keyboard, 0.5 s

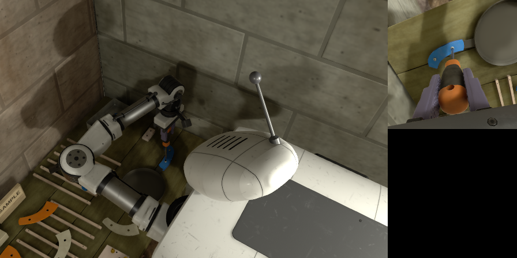R 1 1054 876, -1 100 0, -55 -1 -83, 30. Base. Camera 1237, 7 76 65, 100 -9 0

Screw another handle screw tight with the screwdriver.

> d2 f1 w1 e62 j1 x9
